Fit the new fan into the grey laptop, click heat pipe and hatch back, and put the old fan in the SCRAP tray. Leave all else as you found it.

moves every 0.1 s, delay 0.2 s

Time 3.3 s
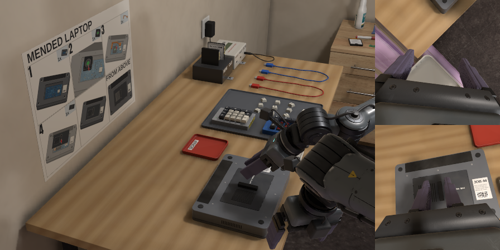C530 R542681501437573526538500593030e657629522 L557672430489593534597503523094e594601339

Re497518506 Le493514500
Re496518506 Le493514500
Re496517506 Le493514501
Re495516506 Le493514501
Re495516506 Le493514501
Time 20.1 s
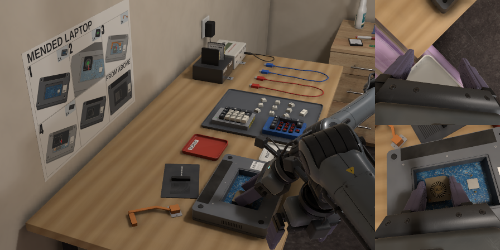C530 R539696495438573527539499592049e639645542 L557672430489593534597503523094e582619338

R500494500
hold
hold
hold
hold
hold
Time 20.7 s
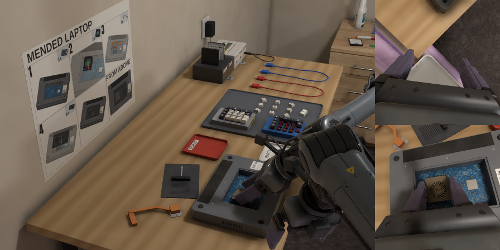C530 R539694495438573527539499592049e639645542 L557672430489593534597503523094e582619338

R501488501
R501476505
R502475522e516507508
R504482541e525507515
R506490551e529505520
R507495554
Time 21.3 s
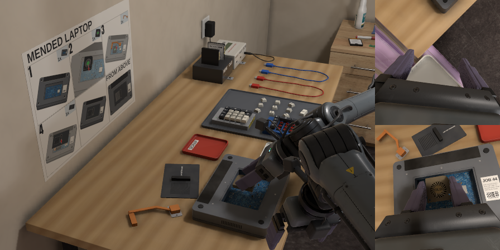C530 R540685502438573527539499592049e642647544 L557672430489593534597503523094e582619338

R506499554
R506500553
R506500553
R506501554
R506505554e519495514
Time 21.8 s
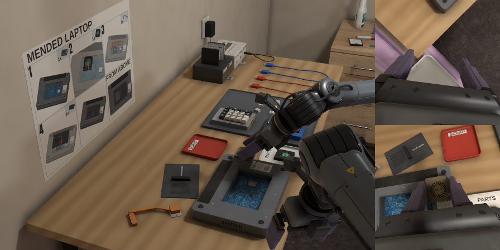C530 R543683531437573527539499592049e657648553 L557672430489593534597503523094e582619338

R506511550e517494514
R504523536e512494512
R503533522e507496507
R501530509e504499502
R501521502500500500512
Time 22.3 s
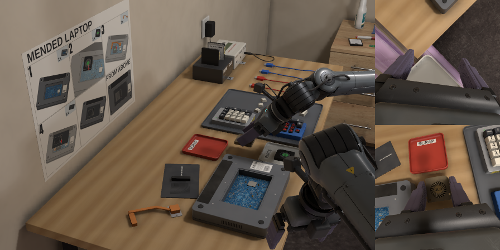C530 R546691556438574527539499592049e666645561 L557672431489593534597503523094e582619338

R500511499
hold
hold
hold
hold
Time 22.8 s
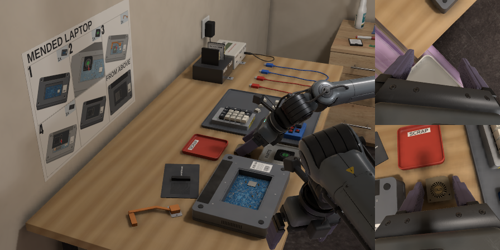C530 R546699557438574527539499592061e667645561 L557672430489593534597503523094e582619338

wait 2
R500490500
R502478499500500500505
R511470497500499500500
R522469493500498500500
R534478490500498499500
R541490488e532501504
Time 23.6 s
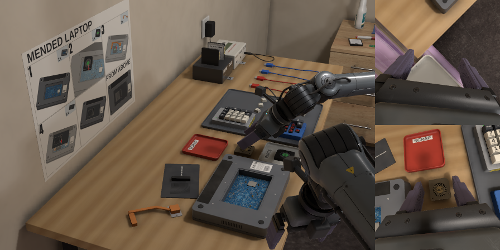C530 R547692557437573527539500592061e669645563 L557672430489593534597503523094e582619338

R544499487499498499500
R542505486
R531510490
R519514494500499499500
R509510497
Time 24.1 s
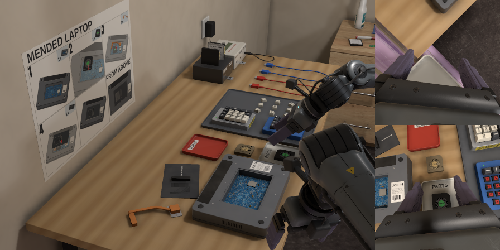C530 R569685550437574524535500594066e687643567 L558672430489593534597503523094e582619338

hold
hold
hold
R499502499500503500500
R499506498500505501500
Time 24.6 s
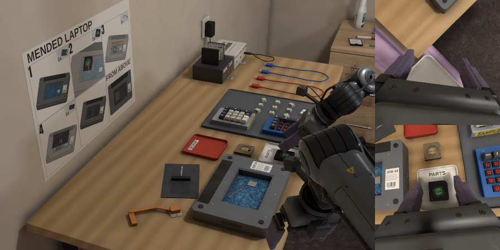C530 R575689548438575523534500594066e691641568 L557672430489593534597503523094e582619338

R499512498
R500518500500501500500
R500518500
R500514499
R500508500
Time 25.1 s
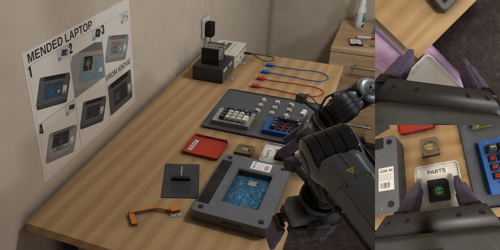C530 R574695548438574526539500592066e691641568 L557672430489593534597503523094e582619338

hold
hold
R501500500500500500460
R501500499500500500460
R500500499500500500460
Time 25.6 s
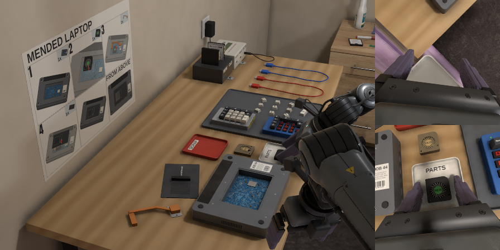C530 R574698548438574526539500592066e690642568 L557672430489593534597503523094e582619338

R500500500500500500460
R500500500500500500460
R500500500500500500490
R500500500500500500490
R500500500500500500490
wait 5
R500489500
R498478498
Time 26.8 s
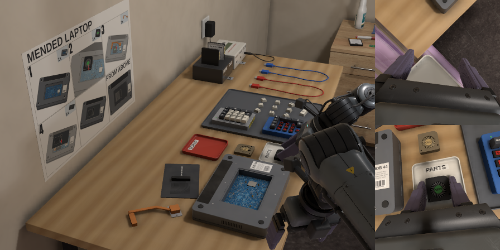C530 R575698548438574526539500592049e690641568 L557672430489593534597503523094e582619338

R492472489e492511490
R484471477e481520481
R478478467
R474487463
R473494461
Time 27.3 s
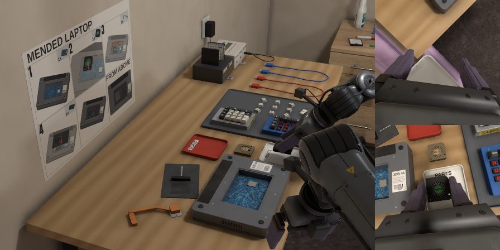C530 R571687543438574526539500592049e687646564 L558672431489593534597503523094e582619338

R473498461
R473500460
R473500460
R473500460
R474501460
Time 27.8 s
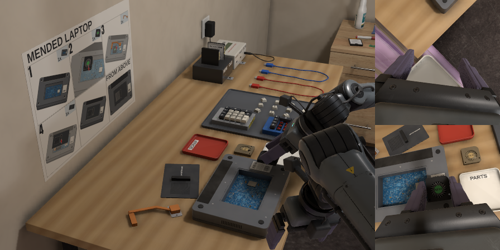C530 R557683521439574526539500592049e665650555 L557672430489593534597503523094e582619338

R474503460
R476507463
R482512473
R489515484
R496510494
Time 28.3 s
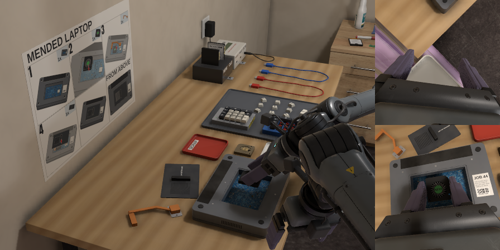C530 R542685500438574526539499592049e644648544 L557672430489593534597503523094e582619338

R500503498
R501501500
hold
R500501500
R500506500
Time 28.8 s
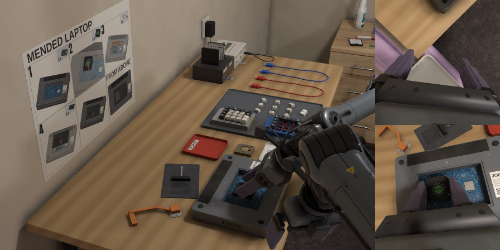C530 R539689495438574526539500592049e640646541 L557672430489593534597503523094e582619338

R500510500
R500511501
R500509500
R500508500
R500507500
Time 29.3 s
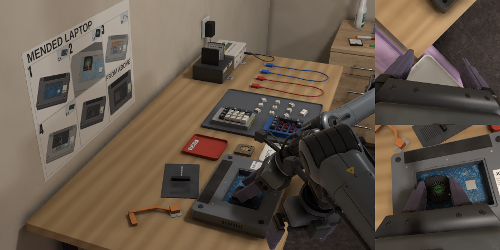C530 R539692495438574526539500592049e639646542 L557672430489593534597503523094e582619338

R500507500
R500508500
R501509500
hold
R500506500
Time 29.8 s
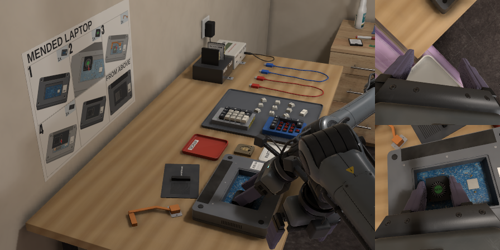C530 R539696495438574526539500592049e639645542 L557672431489593534597503523094e582619338

R500503500
R500501500
R500499500
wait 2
R500499500500500500511
hold
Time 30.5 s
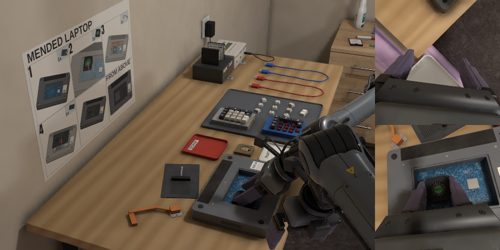C530 R539696495438574526539500592049e639645542 L557672430489593534597503523094e582619338

hold
hold
hold
hold
R500489500500499500500
R497479499500497500476
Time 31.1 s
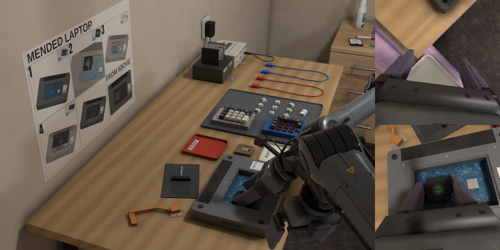C530 R539696495438574526539500592060e639645542 L557672430489593534597503523094e582619338

R486477497500493500500e501504494
R473479495500488500500
R466486494500485501500
R462492494500483501500
R459497494500483501500
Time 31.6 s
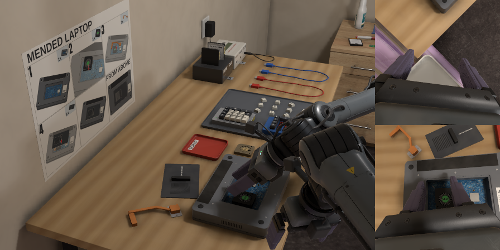C530 R531685494435574517526500597044e639646540 L558672430489593534597503523094e582619338

R455499492499483501500
R454500492499483501500
R455500492500483501500
R461503493500483501500
R467506494500484501500
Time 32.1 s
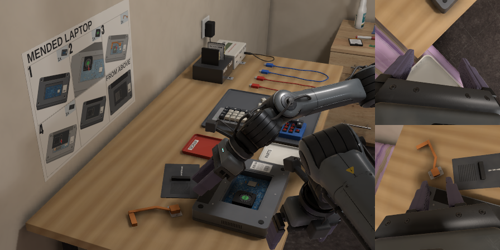C530 R510684490432573498497500600036e625638533 L557672430489593534597503523094e582619338

R476511496500488501500
R483514497500491500500
R492510499500495500500
hold
hold
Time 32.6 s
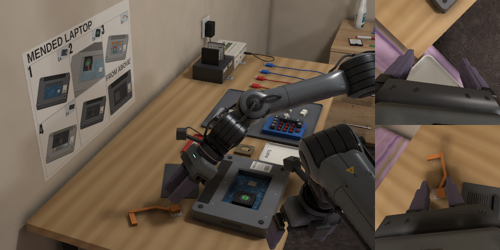C530 R493689487434573479470500596036e612624520 L557672430489593534597503523094e582619338

R500501501
hold
hold
R500509500
R501518500
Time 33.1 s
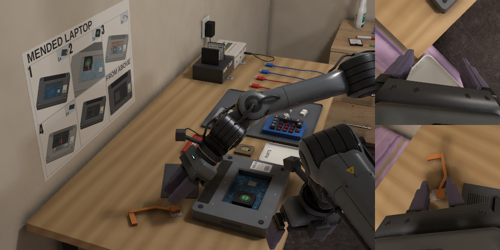C530 R493690487434572479470500595036e611624519 L557672430489593534597503523094e582619338

R501520499
R500517499
R499510500
R500503500
hold
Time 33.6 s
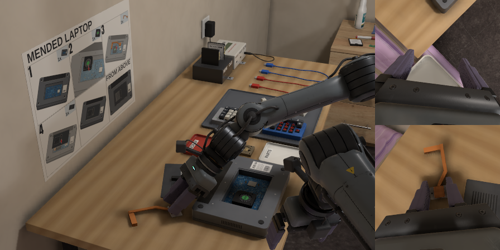C530 R493698486434572479470500595036e610623513 L557672430489593534597503523094e582619338

R500500501500500500464
R500500500
hold
hold
R500500500
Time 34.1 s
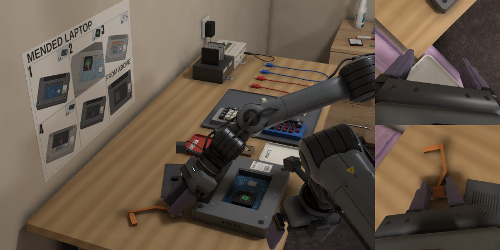C530 R493698487434572479470500595036e610623512 L557672430489593534597503523094e582619338

hold
hold
hold
R500488499
R501476500
R508469504500495500500e510508534
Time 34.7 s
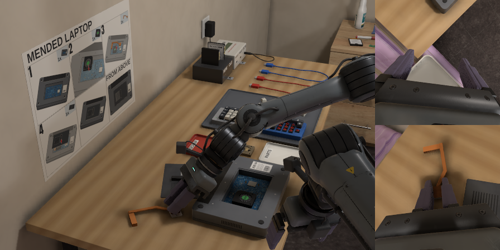C530 R493698487434572479470500595021e610623512 L557672430489593534597503523094e582619338

R516468507500489500500
R525477510500485500500
R531488512500482500500
R538496514499481500500
R543498517499481499500
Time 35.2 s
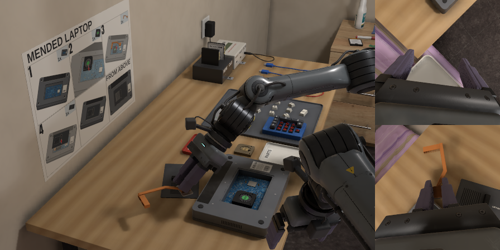C530 R501683490438572469455499589021e615626531 L557672430489593534597503523094e582619338

R546500519500481499500
R548500520500481499500
R549501520499481499500
R547502519499480500500e523500525
R542504517500480500500
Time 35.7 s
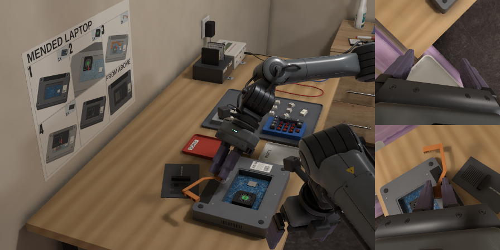C530 R526682500453573450427499568021e628628551 L557672430489593534597503523094e582619338

R535507513500482499500
R526512510499486499500
R519516508499489499500
R511511504
R503504501500498500500
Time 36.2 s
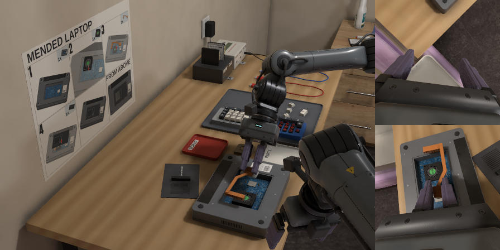C530 R544686507470573439410500544021e637627561 L557672430489593534597503523094e582619338

R500501500
hold
R500500500
R500505500
R500510500
R500511500
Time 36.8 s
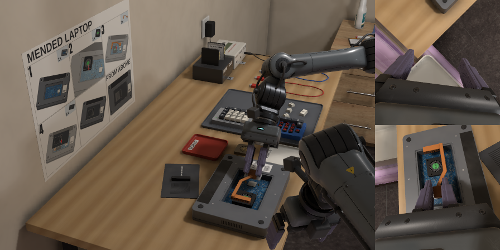C530 R547689508474573437408500539021e637627561 L557672430489593534597503523094e582619338

R500509500
R500508500
R500508500
R500508500
R500508500
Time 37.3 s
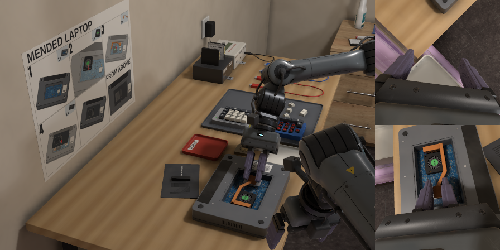C530 R547694508474573437408500539021e637628560 L557672430489593534597503523094e581619338

R500510500
hold
R500506500
R500502500
R500500500
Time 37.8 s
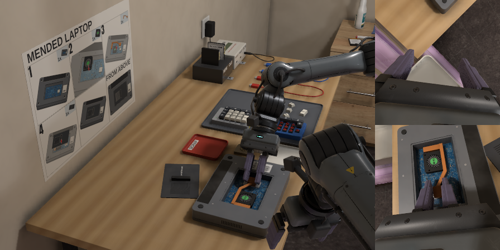C530 R547695508474572436408500538021e636628559 L558672431489593534597503523094e582619338

R500499500
R500498500
hold
hold
R500500500
hold
hold
hold
R500500500500500500514
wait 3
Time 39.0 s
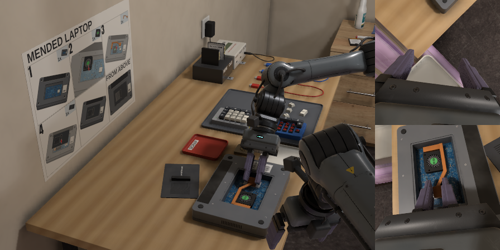C530 R547695508474573437408500539021e637628559 L557672430489593534597503523094e582619338

hold
hold
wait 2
R499490501500502500500
R497479501500505500495
R488478503500510500500
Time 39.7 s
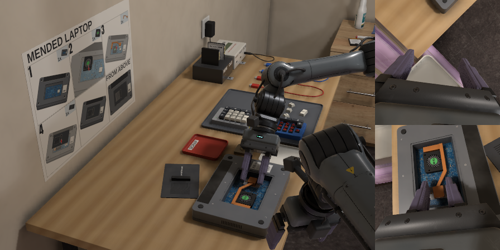C530 R547694508474573437408500539035e637628559 L557672430489593534597503523094e582619338

R478482505500515500500
R476488505500517500500
R477493506500518500500
R477497507500519500500
R475498507500519500500
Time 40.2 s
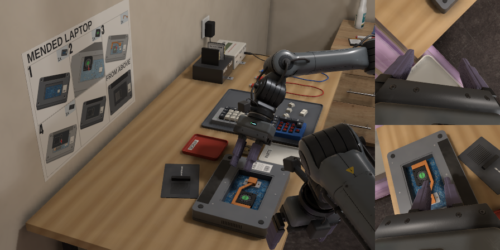C530 R537685510459573445420500560030e638628561 L557672430489593534597503523094e582619338

R472498507501518500500
R470499508501518501500
R469499509500519501500
R470500509500519500500
R470500509501518500500
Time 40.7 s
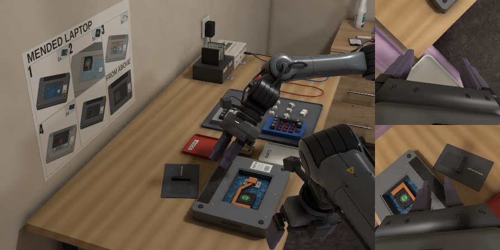C530 R523684515443573463446500584030e636630557 L557672430489593534597503523094e581619338

R471501509501518500500
R474502508500518500500
R477503508500518501500
R477505508501518501500
R478508508501518500500
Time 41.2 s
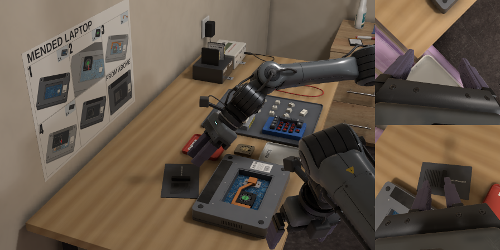C530 R507685519434573484478501597030e628630548 L557672430489593534597503523094e581619338

R484510505500515500500
R491512504501511500500
R497509503501506500500
hold
hold
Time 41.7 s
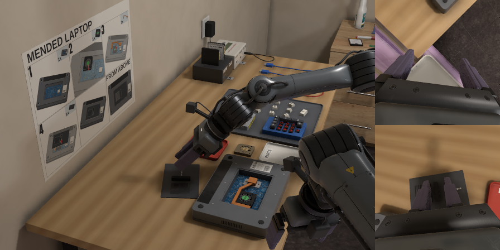C530 R498689523432573503505500600030e621629538 L557672430489593534597503523094e581619338

hold
R499505496
R499510492
R499514493
R500516497e499506491
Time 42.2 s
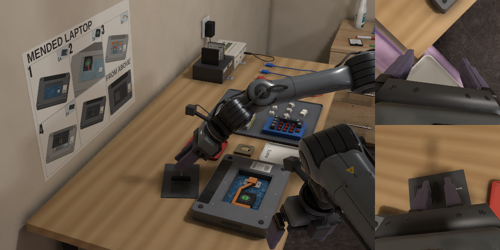C530 R498691522432573504505500600030e621630537 L557672430489593534597503523094e582619338

R500515501
R500512500
R500506500
hold
hold
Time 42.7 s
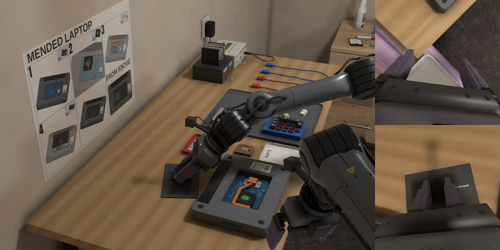C530 R498699520432573504505500600030e620632533 L557672430489593534597503523094e581620338

R500500500500500500470
hold
hold
hold
hold
hold
